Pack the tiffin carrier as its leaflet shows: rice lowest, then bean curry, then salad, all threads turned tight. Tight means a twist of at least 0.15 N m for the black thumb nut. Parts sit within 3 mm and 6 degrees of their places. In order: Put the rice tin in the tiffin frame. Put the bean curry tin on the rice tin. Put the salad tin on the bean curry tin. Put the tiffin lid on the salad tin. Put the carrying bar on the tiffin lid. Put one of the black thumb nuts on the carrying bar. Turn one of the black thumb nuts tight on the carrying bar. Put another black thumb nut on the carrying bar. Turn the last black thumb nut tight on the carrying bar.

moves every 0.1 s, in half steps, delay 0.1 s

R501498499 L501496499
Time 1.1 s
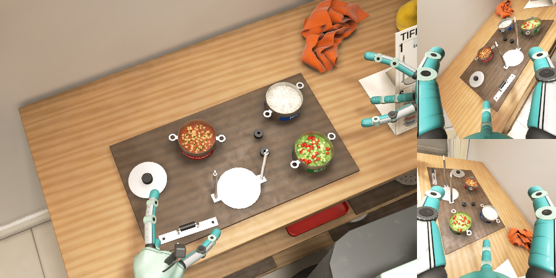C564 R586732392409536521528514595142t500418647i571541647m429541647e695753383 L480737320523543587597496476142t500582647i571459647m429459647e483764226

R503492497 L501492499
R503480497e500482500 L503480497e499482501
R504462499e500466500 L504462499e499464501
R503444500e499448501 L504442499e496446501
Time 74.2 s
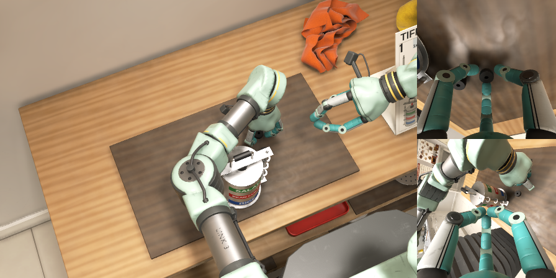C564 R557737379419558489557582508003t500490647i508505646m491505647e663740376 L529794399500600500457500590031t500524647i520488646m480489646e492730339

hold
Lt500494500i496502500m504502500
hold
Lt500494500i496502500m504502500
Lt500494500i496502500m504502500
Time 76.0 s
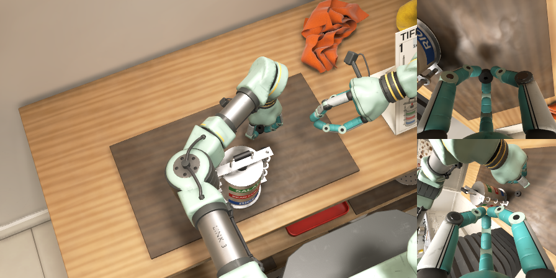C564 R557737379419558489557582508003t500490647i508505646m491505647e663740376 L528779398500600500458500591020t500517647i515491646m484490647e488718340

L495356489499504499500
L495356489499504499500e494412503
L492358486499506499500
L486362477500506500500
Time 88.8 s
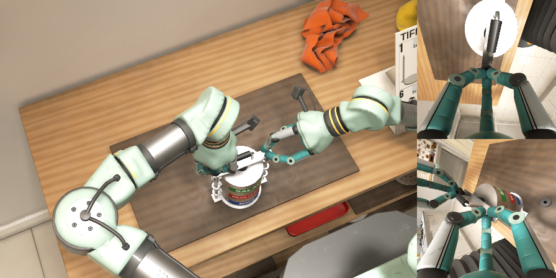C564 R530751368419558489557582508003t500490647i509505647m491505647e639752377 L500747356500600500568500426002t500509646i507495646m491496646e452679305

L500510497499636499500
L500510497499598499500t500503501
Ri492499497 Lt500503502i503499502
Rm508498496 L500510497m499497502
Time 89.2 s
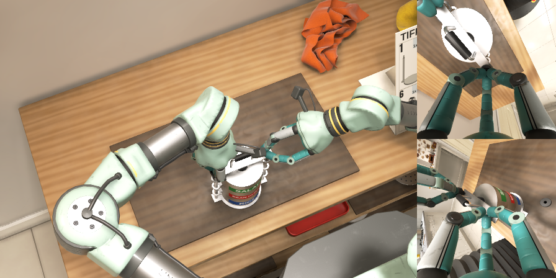C564 R530751368419558489557582508003t500490647i509505647m492505647e639752377 L500747356500600499523499403002t500509646i507496646m492496646e453677305

Lt500503502
Li504499502
L500510497
Ri492499496m508498495 L500500497m499496501
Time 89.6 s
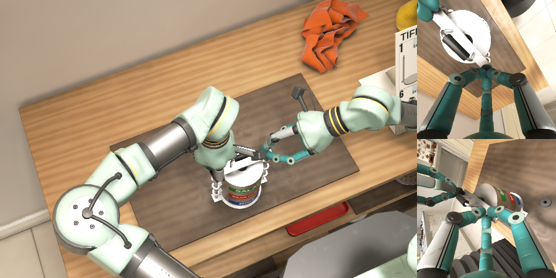C564 R530751368419558489557582508003t500490647i509505647m492505647e639752377 L500747356500600499521499402002t500509647i507496647m492496647e453677305

L502492496500494500500t500504501
L500490497500454500500
L502490496500410500500i503498501m499499501
L502494496499376501500t500498499i500500499m500502499
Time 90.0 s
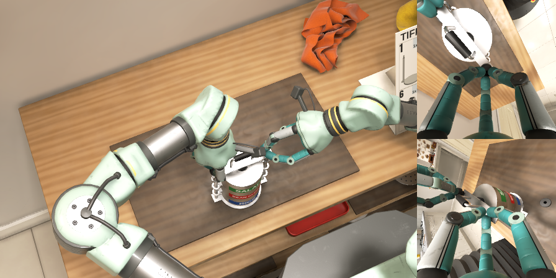C564 R530751368419558489557582508003t500490647i508505646m491505646e639752377 L500746356501600499551499414008t500513648i511494648m491493648e452677305

Rm509499496 L502496496499364501500t500497499i498501499
L501496499500360503500m501502499
L501498499500358503500
Rm509498496 L501498499500358503500i499500499
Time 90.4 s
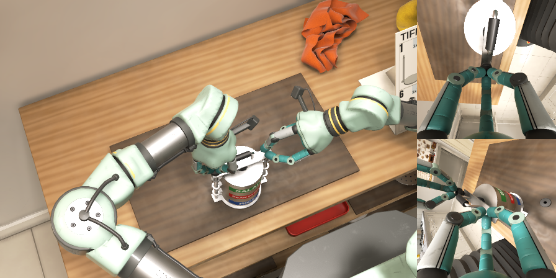C564 R530751368419558489557582508003t500490647i508505646m491505646e639752377 L500745356500600499598499479004t500510647i509495647m492495647e452680305

L501498499499358501500
Rm510498496 L501498499500360500500
Ri493499497 L501498499501360501500
Rm510498496 L502498496500360503500
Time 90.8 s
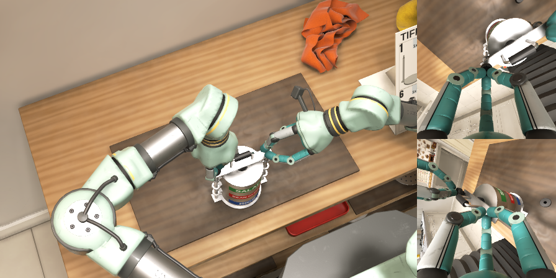C564 R530751368419558489557582508003t500490647i508505646m491505647e639752377 L500746356501600499581500558003t500510647i508495646m492495647e451684306

L502498496499358501500
L503498497499358501500
L501498499500358500500
L501498499500360503500
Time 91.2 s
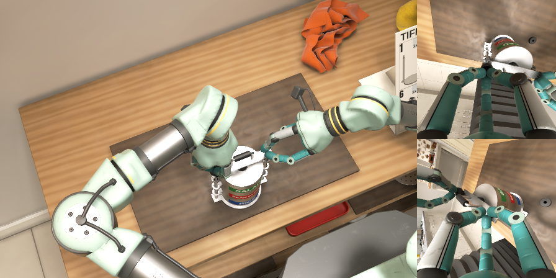C564 R530751368419558489557582508003t500490647i508505647m492505647e639752377 L500745356501600499522501598003t500510647i508495646m492495647e450688306

L500498497499360501500
L501498499499360501500
L501498499499358501500e500536508
Ri492499497 L503498497500358503500
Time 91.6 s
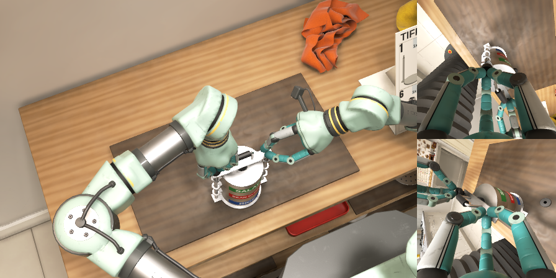C564 R530751368419558489557582508003t500490647i509505647m492505647e639752377 L500746356501600499434501575003t500510647i508495646m492495647e450692307

L503498497500358503500
L503498497500360503500
L501498499500360500500
L501498499500360500500
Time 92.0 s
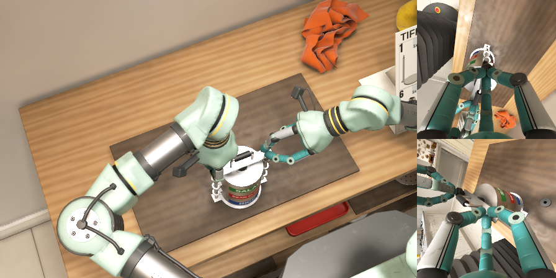C564 R530751368419558489557582508003t500490647i509505647m492505647e639752377 L500746356500600500400500501003t500510647i508495646m492495647e450698308

L501498499499358501500
L501498499499358501500
L501498499499366501500
Ri491499496 L501508499500406500500
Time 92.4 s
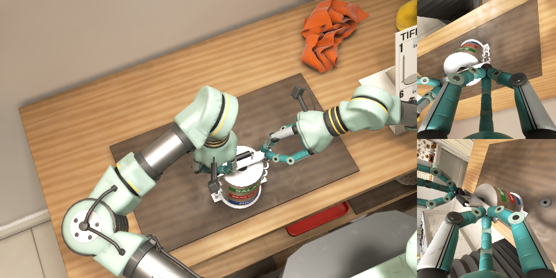C564 R530751368419558489557582508003t500490647i509505647m492505647e639752377 L500746356500600499424500434003t500510647i508495646m492495647e451704309

L502516496500458500500
Rm510498495 L502516496500532500500
L502512496500588500500
L501512499500626500500
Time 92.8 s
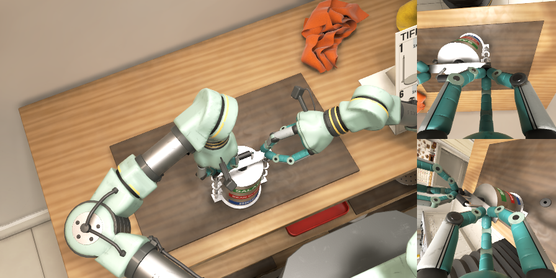C564 R530751368419558489557582508003t500490647i509505647m492505647e639752377 L500747355500600500419500442003t500509646i508495646m492495646e450704309

L501510499500640500500
L501510499499644499500i500500501
L500510497499644499500m500500501
Ri491499495 L500510497499644499500
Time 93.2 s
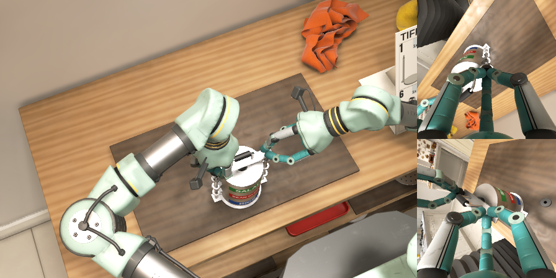C564 R530751368419558489557582508003t500490647i509505647m492505647e639752377 L500747356500600499401500510003t500510646i508496646m492496646e450698308

Rm509498495 L500512497500644497500
L500512497500644497500
L500512497500644497500t500500501
L500512497500644500500
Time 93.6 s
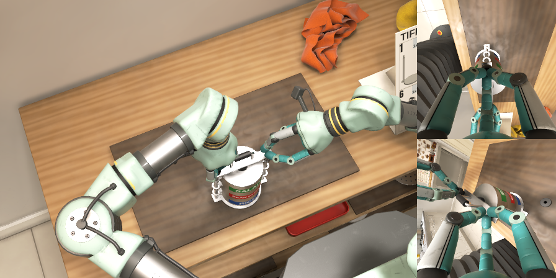C564 R530751368419558489557582508003t500490647i509505646m492505646e639752377 L500747356501600500449501586002t500509646i508495646m492496647e450693307

L501512499500644500500i501499501m500499501
Rm509498496 L503512497500644500500
Ri490499496 L502512496499644499500
L502512496499644499500
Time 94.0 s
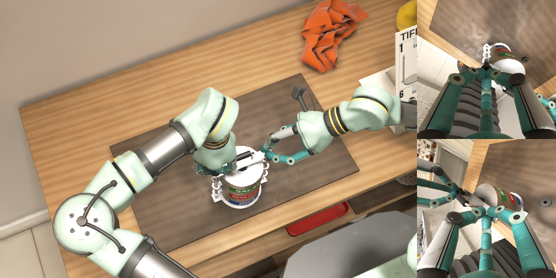C564 R530751368419558489557582508003t500490647i509505646m492505646e639752377 L500747356500600500520500598002t500509647i508495647m492496647e450688306

L502512496499644499500t500502501
L502512496499644499500
L502512496499644499500
L500512497499644499500m499499501
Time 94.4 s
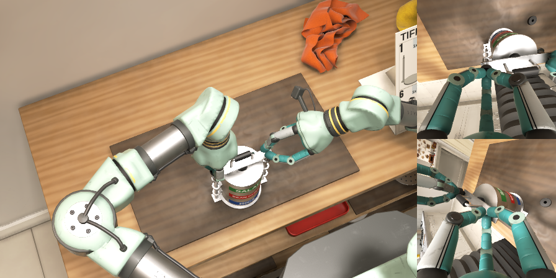C564 R530751368419558489557582508003t500490647i508505646m492505647e639752377 L500747356500600499591500542002t500509647i508495647m492496647e451684306

Ri490499496 L500512497499644499500
L499512496499644499500t500503501
L499512496500644497500
L500512494500644497500
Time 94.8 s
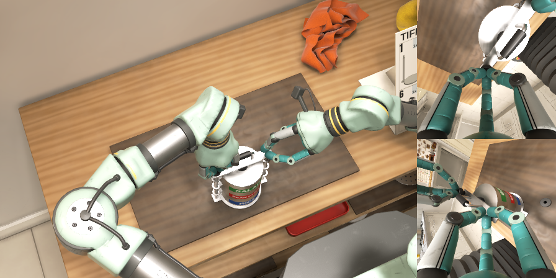C564 R530751368419558489557582508003t500490647i508505647m491505647e639752377 L500747356500600499596499470002t500509647i508496647m492496647e452680306

L502512496500644500500i502499501m499498501
L502512496500644500500
L502512496500636500500m499497501
L499512496499598499500
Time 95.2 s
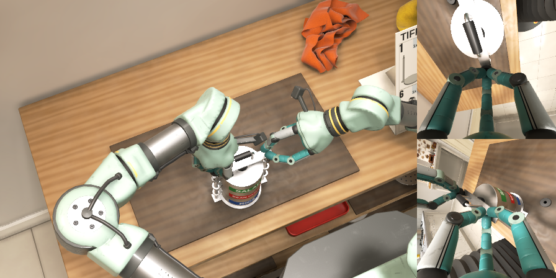C564 R530751368419558489557582508003t500490647i508505647m491505647e639752377 L500747356500600500535500406002t500509646i508495646m492496646e453677305

L500512497499554499500t500503501
hold
hold
Rm510498495 Lm498496501
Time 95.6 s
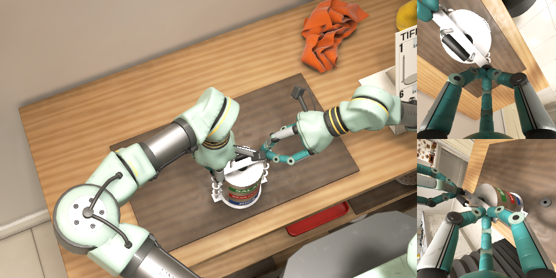C564 R530751368419558489557582508003t500490647i508505647m491505647e639752377 L500747356500600500521499402002t500509646i508496646m492496646e453677305

L499508496
L500500494
L499490496499494501500
L500488497499454501500
Ri491499496 L500490497500410500500t500500501m500500501
L503494497500376500500t500498500i499500500m501502500
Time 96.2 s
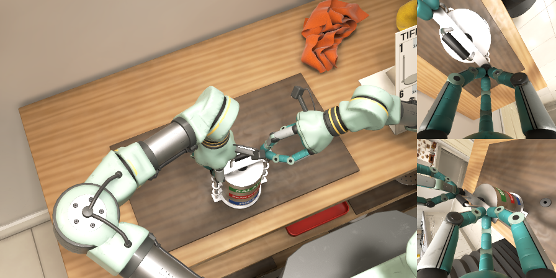C564 R530751368419558489557582508003t500490647i508505647m491505647e639752377 L500746356500600499534499406007t500512647i509495647m490493647e453676305

Rm511498495 L502498496500364500500t500498499
L502498496499360501500i499501499m501502499
L501498499500358500500
L501498499500358500500
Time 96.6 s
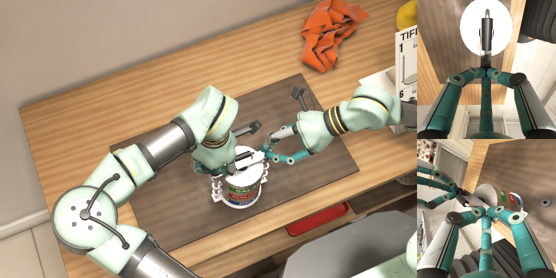C564 R530751368419558489557582508003t500490647i508505647m491505647e639752377 L500746356501600499591499459004t500510647i508495647m491495647e452679305

L501498499500358500500
L500498497500360503500
L502498496499360501500
L500498497499360501500
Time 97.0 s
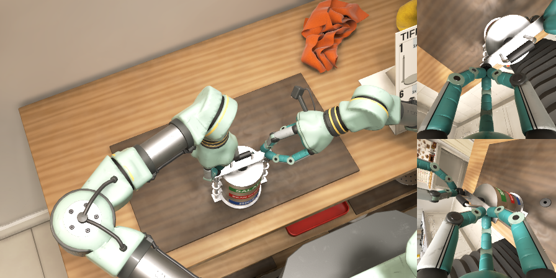C564 R530751368419558489557582508003t500490647i508505647m492505647e639752377 L500746356501600499592499540003t500510647i508496646m492495647e451683305

L501498499500358500500
L501498499501358501500
L503498497500358503500
L503498497499360501500
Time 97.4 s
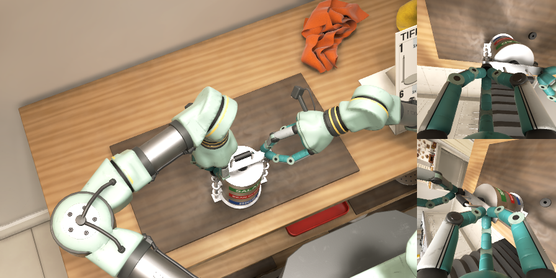C564 R530751368419558489557582508003t500490647i508505647m492505647e639752377 L500746356501600500521500598003t500510647i508496646m492495647e450687306

L503496497500360500500
L501498499500360500500
L501498499500358500500
L501498499499358501500e501534510
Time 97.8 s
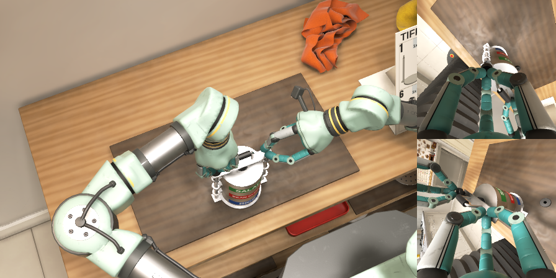C564 R530751368419558489557582508003t500490647i508505647m492505647e639752377 L500746355501600500442500582003t500510647i508496646m492495647e450691306

L501498499499358501500
L501498499499360501500
Rm511498495 L500498497500360500500
L500498497500360500500
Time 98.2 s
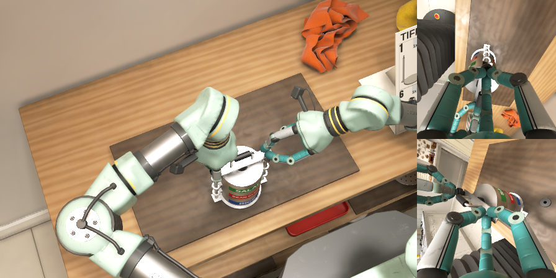C564 R530751368419558489557582508003t500490647i508505647m492505647e639752377 L500746356500600500402500522003t500510647i508496646m492495647e450697308

L502498496499358501500
L503498497499358501500
L501498499499366501500
L501508499500406500500
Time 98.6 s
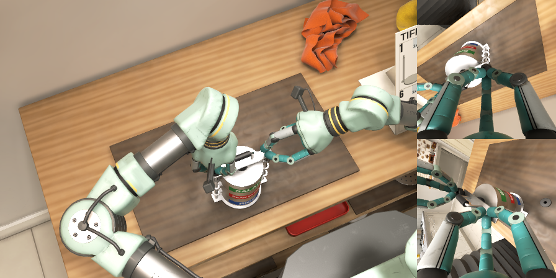C564 R530751368419558489557582508003t500490647i508505647m492505647e639752377 L500746355500600499418500442003t500510647i508496646m492495647e450702309

L501518499500458500500
L503516497500530500500
Ri491500496 L501510499500588500500
Rm511498495 L501510499500626500500
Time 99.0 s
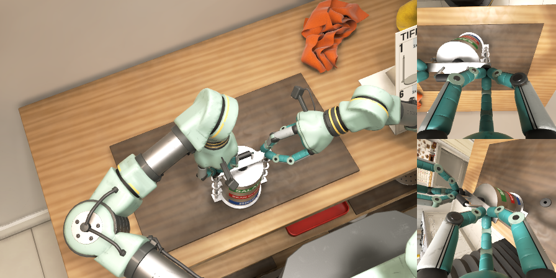C564 R530751368419558489557582508003t500490647i509505647m492505647e639752377 L500747355500600500425500434003t500510646i508496646m492495646e450703309

L501510499500640500500t500499500
L500510497500644500500i501499501m500500501
L500510497500644500500
Ri491499495 L500510497499644499500
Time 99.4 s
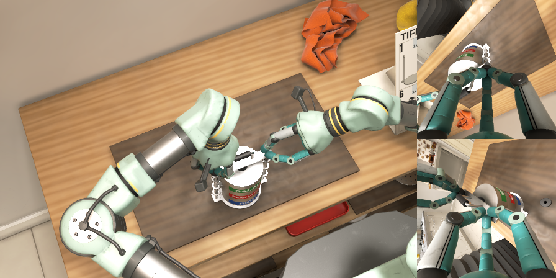C564 R530751368419558489557582508003t500490647i509505647m492505647e639752377 L500747356500600500400500499003t500511647i508496646m492496646e450697308

L500510497499644499500t500497499m500498501
L500510497499644499500i501498502m500498502
L500510497500644500500
Ri490499496 L502510496500644500500t500497499m499498502
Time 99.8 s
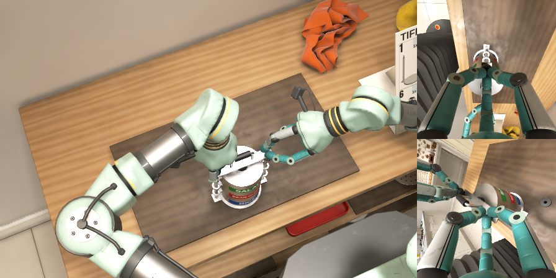C564 R530751368419558489557582508003t500490647i509505646m492505647e639752377 L500747356500600500441500580003t500510647i508496646m493496646e450692307

L502512496500644500500
L500512494500644500500
Rm510498495 L499512496500644500500t500497498m498497501
L499512496500644500500t500496498
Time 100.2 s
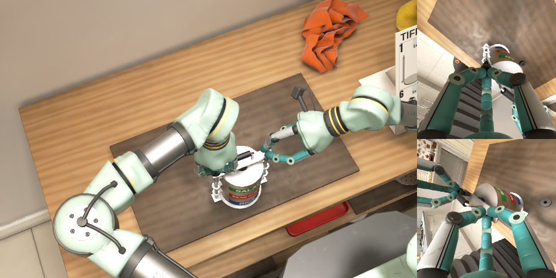C564 R530751368419558489557582508003t500490647i509505646m492505647e639752377 L500747356500600500509499600003t500510647i508496646m493496647e450688306

L500512497499644499500
L500512497499644499500i502498502
L499512496499644499500
L499512496500644500500m499497502
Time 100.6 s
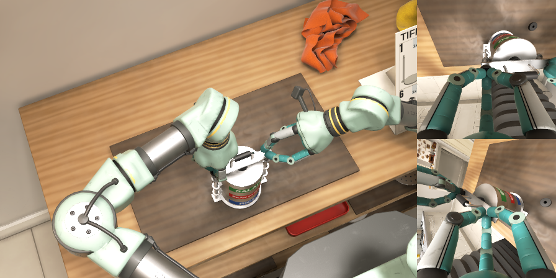C564 R530751368419558489557582508003t500490647i509505646m492505647e638752377 L500747356501600500580499560003t500510647i507495646m492496646e451684306

L499512496500644500500i503499502
L499512496500644500500t500496498
Ri489499496 L499512496499644499500
L499512496499644499500i503499502
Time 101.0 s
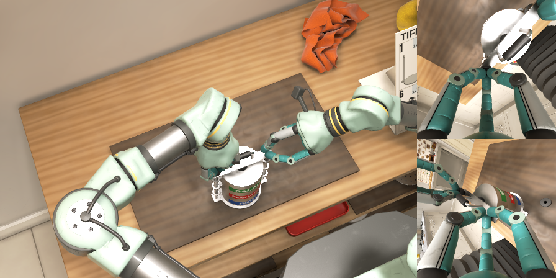C564 R530751368419558489557582508003t500490647i509505647m492505647e638752377 L501747356500600500598500481003t500510647i507495646m492496646e452680305

L497512497499644499500
L500512497499644499500i504499502
L499512499500636500500
L500512497500598500500
